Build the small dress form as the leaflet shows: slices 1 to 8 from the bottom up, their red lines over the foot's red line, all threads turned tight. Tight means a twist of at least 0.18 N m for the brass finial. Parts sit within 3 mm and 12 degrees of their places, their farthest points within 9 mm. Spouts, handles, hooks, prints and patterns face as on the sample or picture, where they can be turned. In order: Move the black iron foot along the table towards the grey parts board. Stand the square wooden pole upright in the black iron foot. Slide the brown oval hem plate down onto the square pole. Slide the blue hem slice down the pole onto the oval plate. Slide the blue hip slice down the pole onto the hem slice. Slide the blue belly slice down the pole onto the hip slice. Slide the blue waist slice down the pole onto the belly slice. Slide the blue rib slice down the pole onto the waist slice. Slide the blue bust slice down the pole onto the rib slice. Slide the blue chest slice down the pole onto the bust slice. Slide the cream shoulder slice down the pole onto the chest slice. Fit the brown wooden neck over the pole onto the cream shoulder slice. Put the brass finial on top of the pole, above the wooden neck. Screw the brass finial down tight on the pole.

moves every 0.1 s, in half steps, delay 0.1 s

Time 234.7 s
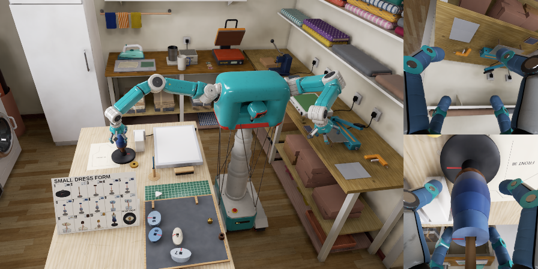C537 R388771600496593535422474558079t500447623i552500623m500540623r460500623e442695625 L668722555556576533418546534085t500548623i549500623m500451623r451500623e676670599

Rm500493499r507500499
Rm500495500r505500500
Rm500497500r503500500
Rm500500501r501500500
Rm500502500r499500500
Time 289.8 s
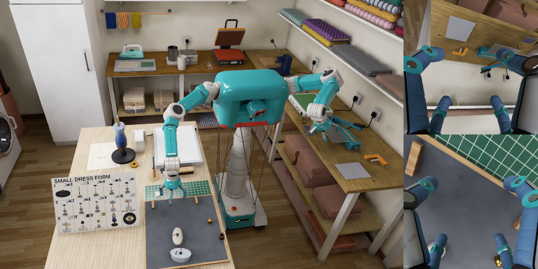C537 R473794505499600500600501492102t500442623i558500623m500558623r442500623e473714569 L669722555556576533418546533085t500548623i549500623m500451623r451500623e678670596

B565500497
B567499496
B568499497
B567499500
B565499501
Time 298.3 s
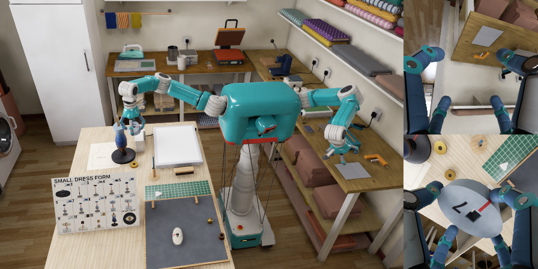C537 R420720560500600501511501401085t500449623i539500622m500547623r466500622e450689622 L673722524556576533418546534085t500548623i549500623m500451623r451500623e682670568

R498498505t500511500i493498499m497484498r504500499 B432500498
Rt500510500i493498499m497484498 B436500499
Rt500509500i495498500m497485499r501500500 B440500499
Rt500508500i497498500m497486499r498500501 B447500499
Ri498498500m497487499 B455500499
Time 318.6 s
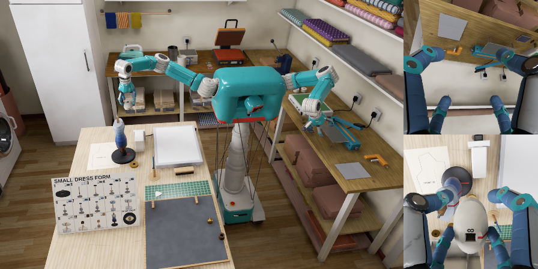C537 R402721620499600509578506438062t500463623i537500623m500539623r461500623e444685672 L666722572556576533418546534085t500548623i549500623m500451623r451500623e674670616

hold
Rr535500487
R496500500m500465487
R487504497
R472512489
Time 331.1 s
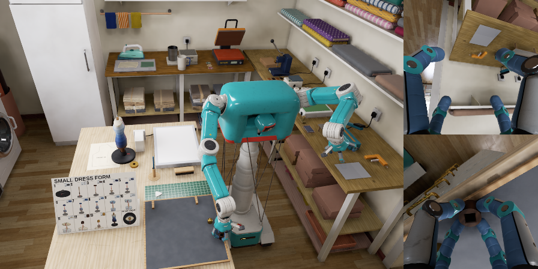C537 R534808462498600500407499464024t500481623i518500624m500518623r480500623e516733528 L675722521556576533418546534085t500548623i549500623m500451623r451500623e683670566

Rm500483491r518500491
R499486503m500484492
R499472503
R496450502
R495434507500502500500
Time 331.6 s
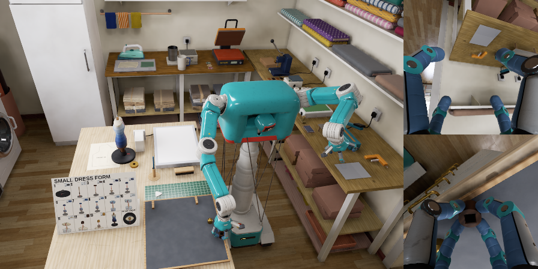C537 R533803462498600500407499464023t500481623i517500623m500518623r481500623e512730528 L675722521556576533418546534085t500548623i549500623m500451623r451500623e683670566

R478426522499506498500
R458430541502512499500e407444520
R436434559502518499500
R421440575502522499500
R413444581500524500500
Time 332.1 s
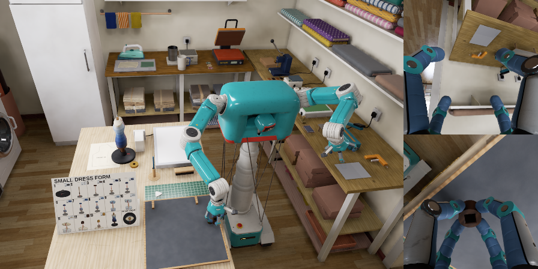C537 R520786473499600500403499476023t500481623i517500623m500518623r481500623e486716535 L675722521556576533418546534085t500548623i549500623m500451623r451500623e683670566

R412446584500524500500
R414446583502524499500
R413444581502524499500
R413444581502524499500e430448588
R413444581502524499500
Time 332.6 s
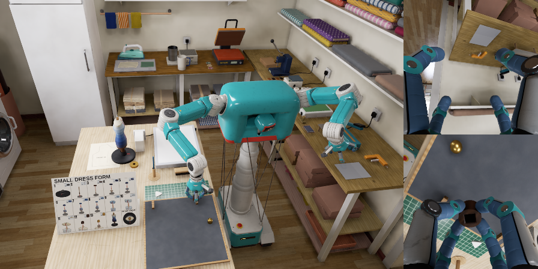C537 R497772495499600500400499499023t500481623i517500623m500518623r481500623e462703556 L674722521556576533418546534085t500548623i549500623m500451623r451500623e683670565

R411444582502524499500
R411444582500524500500
R411444582500526500500
R412444579502526499500
R412444579503524501500
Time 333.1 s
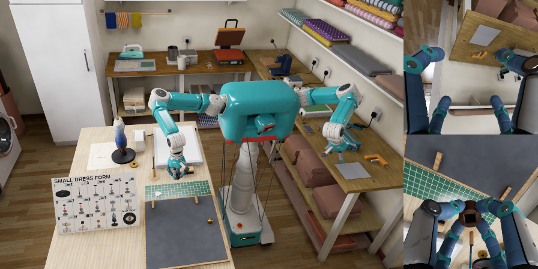C537 R473758516500600501402500522023t500481623i517500623m500518623r481500623e451692583 L674722521556576533418546534085t500548623i549500623m500451623r451500623e683670565

R412444579501524502500
R413444581500524500500
R411444582500524500500
R412446579500524500500e508486583
R412446579502524499500e511492575
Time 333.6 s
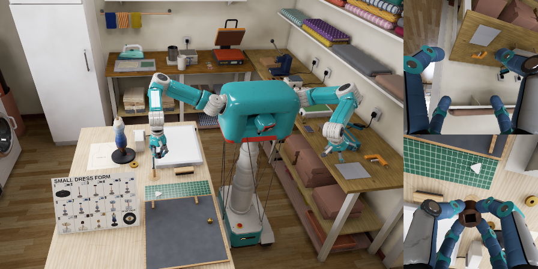C537 R450743537500600501410500543023t500481623i517500623m500518623r481500623e451685609 L674722521556576533418546534085t500548623i549500623m500451623r451500623e683670565

R412446579502524499500e513492567
R413444581501524502500e515490557
R413444581501526502500e514494551
R412444579500524500500
R417448575500522500500
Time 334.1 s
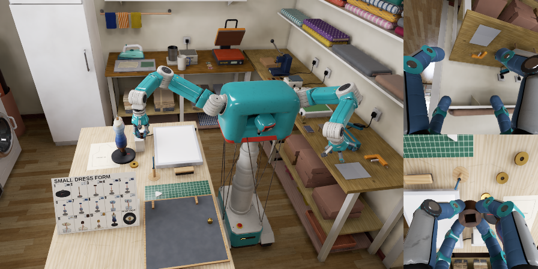C537 R426729559500600501422500563023t500481623i517500623m500518623r481500623e454683624 L674722521556576533418546534085t500548623i549500623m500451623r451500623e683670566

R423452570500522500500
R444464553501516502500
R465478533503510501500
R483488515
hold
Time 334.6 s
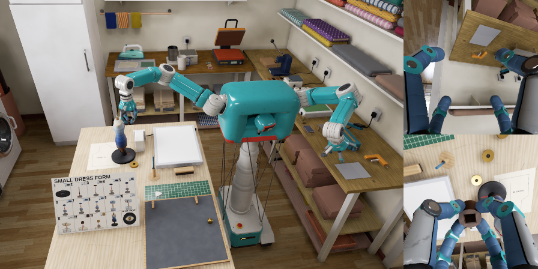C537 R413721570501600502431499572023t500481623i517500623m500518623r481500623e455681626 L674722521556576533418546534085t500548623i549500623m500451623r451500623e683670566

hold
hold
hold
hold
R501500497
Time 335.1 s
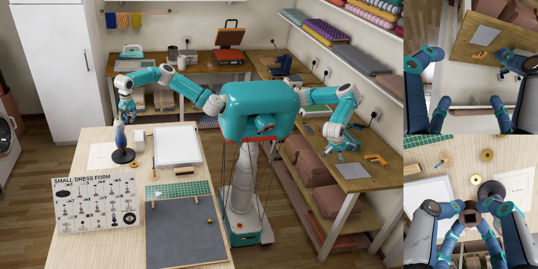C537 R413721570500600502431499572023t500481623i517500623m500518623r481500623e455681626 L674722521556576533418546534085t500548623i549500623m500451623r451500623e683670566

hold
hold
hold
B497500500
B486500500
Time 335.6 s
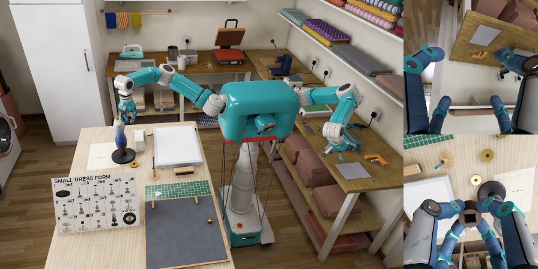C537 R413721570500600502431499572023t500481623i517500623m500518623r481500623e455681626 L674723521556576533418546534085t500548623i549500623m500451623r451500623e683670566

B471500500
B457500500
B448500500
B443500501
Rm500483491r517500492 B443500501
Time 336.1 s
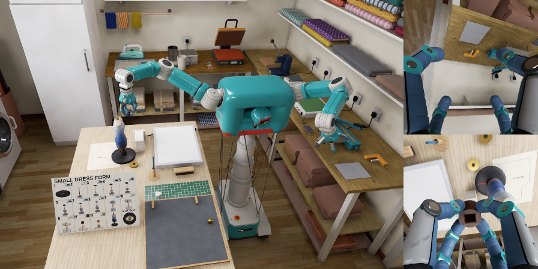C537 R409721593500600502431499572023t500481623i517500623m500518623r481500623e451681649 L670722545556576533418546534085t500548623i549500623m500451623r451500623e679670589

B448500501
B457500501
B470500501
R502498495500500500500 B486500501
hold
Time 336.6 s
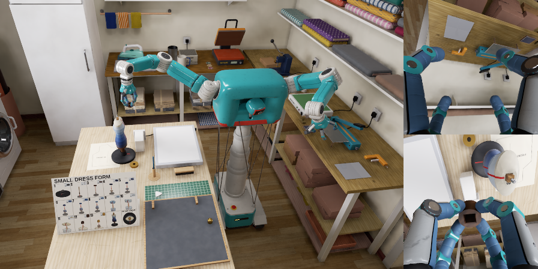C537 R405721613501600501431500572023t500481623i517500623m500518623r481500623e448682668 L667722564556576532418546534085t500548623i549500623m500451623r451500623e675670607

hold
hold
hold
hold
hold
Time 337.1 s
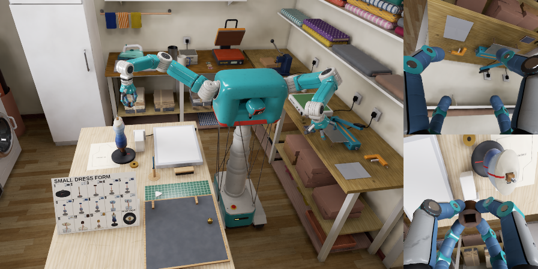C537 R406721612500600501431499572023t500481623i517500623m500518623r481500623e448682668 L667722563556576533418546534085t500548623i549500623m500451623r451500623e675670607

hold
hold
hold
R490502498 B500500500
R478506495
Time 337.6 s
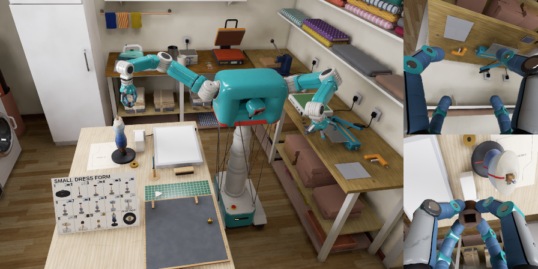C537 R405721612500600502431499572023t500481623i517500623m500518623r481500623e448682667 L667722563556576533418546534085t500548623i549500623m500451623r451500623e675670607

R460516491
R445522487
R437524485498498501500
R439524486
R453522490
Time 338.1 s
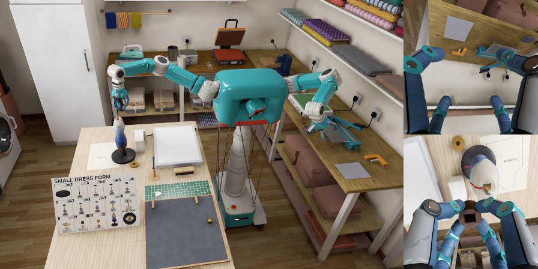C537 R391727608501600501430500571023t500481623i517500623m500518623r481500623e444684656 L667722563556576533418546534085t500548623i549500623m500451623r451500623e675670607

R468522494501500502500
R483524497
R492528497
R498530501
R499530503
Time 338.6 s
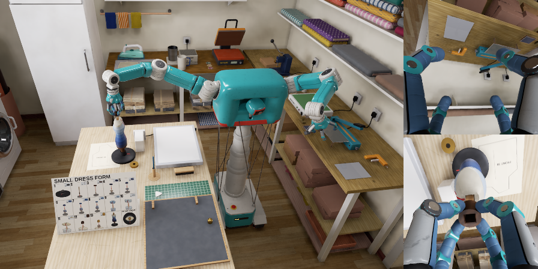C537 R387735607500600501430499571023t500481623i517500623m500518623r481500623e443686651 L667722563556576533418546534085t500548623i549500623m500451623r451500623e675670607

R499528503
R499524503
R499518503i483499492m499483491r517499493
R499510503t500509496i487499494m500487494r513499495
Rt500503498i495500498m500495498r504500498
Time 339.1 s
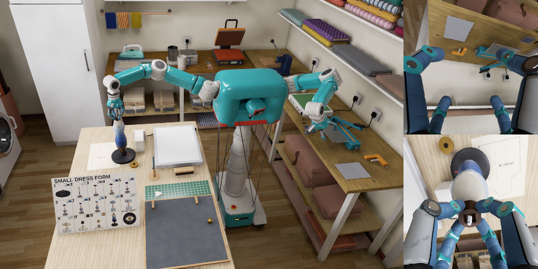C537 R386741607500600501430499571023t500481623i517500623m500518623r481500623e442687652 L667722563556576533418546534085t500548623i549500623m500451623r451500623e675670607

Rt500499500i501500500m500501500r499500500
Rt500498500i502500500m500502500r498500500
Rt500497500i503500500m500503500r497500500
Rt500496500i504500500m500504500r496500500
R501500502t500492500i510500500m500509500r492500500
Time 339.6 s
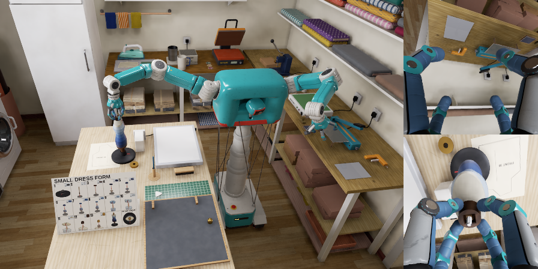C537 R386741607500600501430499571030t500477623i521500623m500521623r477500623e442687652 L667722563556576533418546534085t500548623i549500623m500451623r451500623e675670607

Rt500494500r494500500
Rt500496500i506500500
Rr498500500
hold
hold
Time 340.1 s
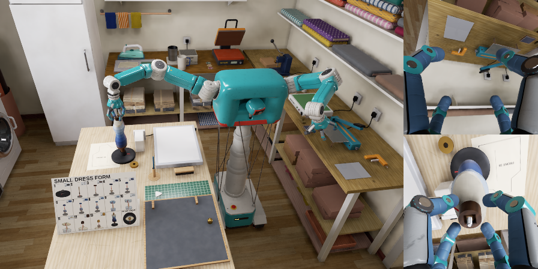C537 R387741607500600501430499571044t500471623i529500623m500529623r471500623e442687652 L667722563556576533418546534085t500548623i549500623m500451623r451500623e675670607

hold
hold
R499496503
hold
R499498503
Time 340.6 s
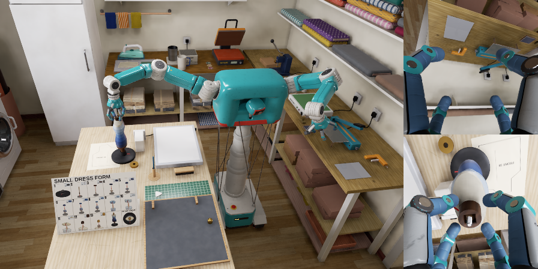C537 R387741607500600501430499571044t500471623i529500623m500529623r471500623e443687652 L667722563556576533418546534085t500548623i549500623m500451623r451500623e675670607

hold
hold
R501486502
R501470502
R505452497500498500500
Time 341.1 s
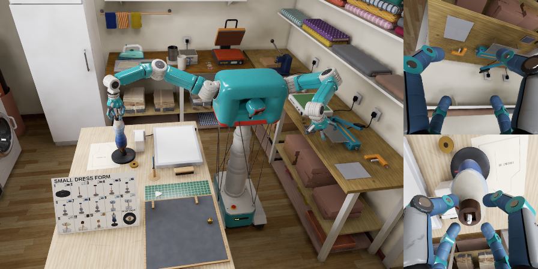C537 R387738607500600501430499571044t500471623i529500623m500529623r471500623e443687652 L667722563556576533418546534085t500548623i549500623m500451623r451500623e675670607

R514444488500494500500t500503500i497500500m500497500r503500500
R539458471500488500500t500504499i494500498m500495499r506500498
R567480451500480500500t500503500i497500500m500497500r503500500
R586498435500474500500t500503499i494500498m500495498r505500498
R598510427499470498500t500499500i501500500m500501500r499500500
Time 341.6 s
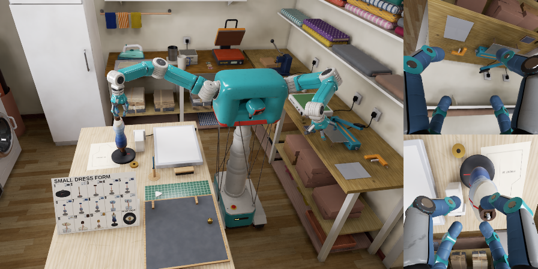C537 R399731597499600501421499561037t500475623i524500623m500525622r475500622e444684654 L667722563556576533418546534085t500548623i549500623m500451623r451500623e675670607

R602514422499468498500t500499501m500501501r499500501
R602514422500468500500t500499501i503500501
R603514424500468500500
R603516424499470498500
R600516423499470498500
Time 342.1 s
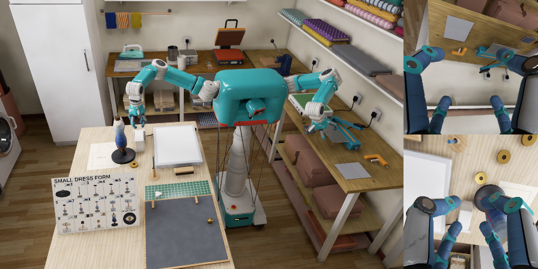C537 R427735577499600501406499535039t500474623i526500623m500526623r474500623e443685647 L667722563556576533418546534085t500548623i549500623m500451623r451500623e675670607

R600516423499468498500
R599522426500468500500
R598530427500470500500
R595540430499472498500
R590548433499472498500
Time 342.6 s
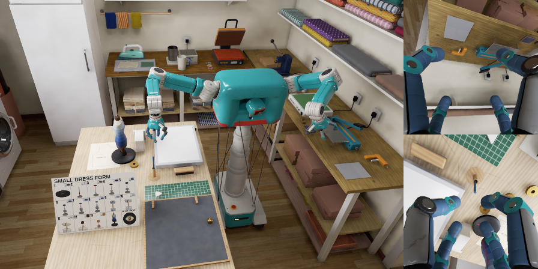C537 R453743557499600501400499508038t500474623i526500623m500526623r474500623e443690628 L667722563556576533418546534085t500548623i549500623m500451623r451500623e675670607

R586556435498472501500e518524420
R586564435498474501500
R587566437499474498500
R583570438499474498500
R582570437498474501500
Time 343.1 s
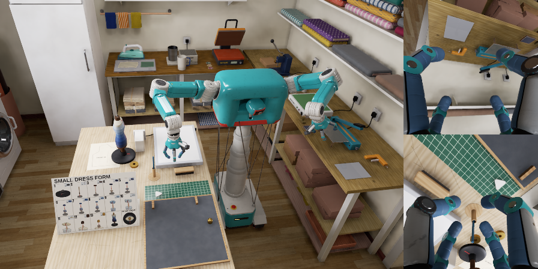C537 R477761539499600501402500482038t500474623i526500623m500526623r474500623e450699605 L667722563556576533418546534085t500548623i549500623m500451623r451500623e675670607

R583570438500474500500
R585568438500474500500
R585568438498474501500
R585570438497474499500
R583570438499474498500e584550431
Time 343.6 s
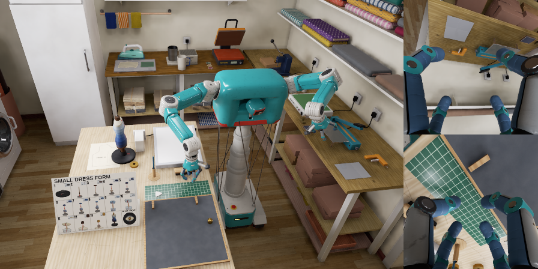C537 R500780522499600501409500459038t500474623i526500623m500526623r474500623e467712584 L667722563556576533418546534085t500548623i549500623m500451623r451500623e675670607

R580564440500476500500e592548438
R575558445498476501500e593546449
R555544462498482501500e574534465
R532526475497490499500
R514508488497496499500
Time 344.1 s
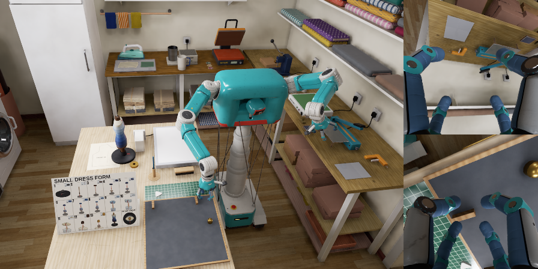C537 R516794509499600501418500443038t500474623i526500623m500526623r474500623e488722573 L667722563556576533418546534085t500548623i549500623m500451623r451500623e675670607

hold
hold
hold
hold
hold
